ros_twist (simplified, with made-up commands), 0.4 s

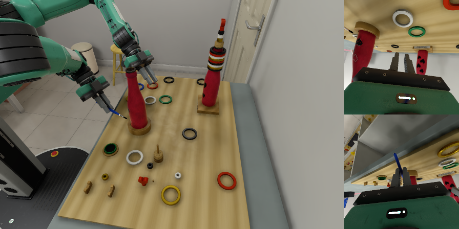R 475 64 53, 55 -31 -77, 50 87 1, 8. L 635 177 120, 60 -51 -61, 65 76 -1, 16. Base. Camera 763 -465 542, -5 73 -69, 100 8 1

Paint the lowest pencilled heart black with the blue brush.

right_twist: {linear: {x: 0.002, y: -0.002, z: -0.001}, angular: {x: 0.00, y: 0.00, z: 0.00}}
right_gripper: {position: 0.000}
left_twist: {linear: {x: 0.000, y: -0.001, z: 0.000}, angular: {x: 0.00, y: 0.00, z: 0.00}}
left_gripper: {position: 0.016}
cmd_vel: {linear: {x: 0.000, y: 0.000}, angular: {z: 0.000}}
